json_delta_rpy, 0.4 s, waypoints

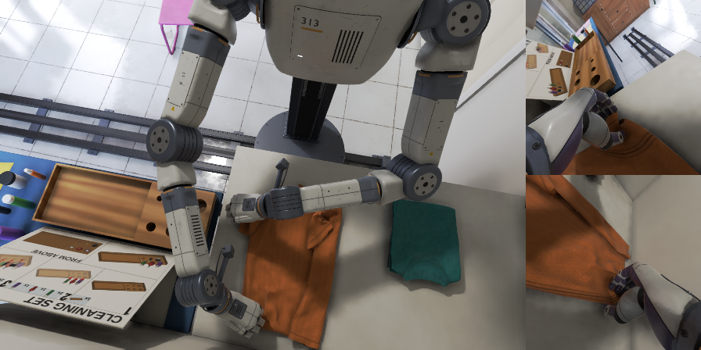R 707 -84 17, 19 -4 -98, 23 97 1, 30, tips 15 24 124, 21 68 125, 4 70 125, -12 70 121, -28 71 109. L 440 -134 19, 1 -1 -100, -7 100 -1, 40, tips 15 -20 125, 21 -74 125, 4 -74 125, -12 -75 122, -28 -77 109. Base. Camera 600 -39 893, -29 -8 -95, -19 98 -2

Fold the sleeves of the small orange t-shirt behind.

{"right": {"position": {"x": 0.0, "y": -1.0, "z": -3.3}, "rotation": {"roll": -0.2, "pitch": 0.1, "yaw": 0.0}, "grip": 0.32, "thumb": {"thumb_x": 0.0, "thumb_y": -1.5, "thumb_z": 0.1}, "index": {"index_x": 0.0, "index_y": 2.0, "index_z": -0.3}, "middle": {"middle_x": 0.0, "middle_y": 0.1, "middle_z": 0.0}, "little": {"little_x": 0.1, "little_y": 0.1, "little_z": 0.0}}, "left": {"position": {"x": 1.1, "y": 0.1, "z": -6.2}, "rotation": {"roll": 0.0, "pitch": 0.1, "yaw": 0.0}, "grip": 0.42, "thumb": {"thumb_x": 0.1, "thumb_y": 0.3, "thumb_z": 0.0}, "index": {"index_x": 0.0, "index_y": -0.1, "index_z": 0.0}, "middle": {"middle_x": 0.0, "middle_y": -0.1, "middle_z": 0.0}, "ring": {"ring_x": 0.0, "ring_y": -0.1, "ring_z": 0.0}, "little": {"little_x": 0.1, "little_y": -0.2, "little_z": 0.0}}}
